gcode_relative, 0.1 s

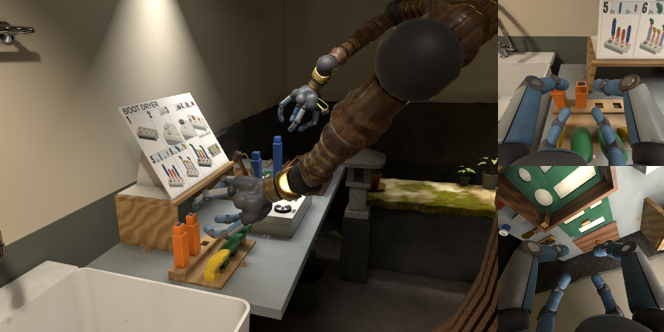R 680 -457 269, 51 -18 -84, 85 21 48, 70, tips 0 -45 178, 45 0 179, 0 44 179, -45 0 179. L 776 284 160, 91 -8 -42, 23 -73 65, 69, tips 0 44 179, 45 0 179, 0 -44 179, -45 0 179. Base. Camera 416 1149 555, 27 -92 -28, -96 -27 -3

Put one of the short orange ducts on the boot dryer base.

T1 G91 G1 X0.0 Y0.0 Z0.0 A0.0 B0.0 C0.0 S69.7
T2 G91 G1 X8.5 Y-1.0 Z-6.4 A0.3 B-0.1 C0.2 S69.2
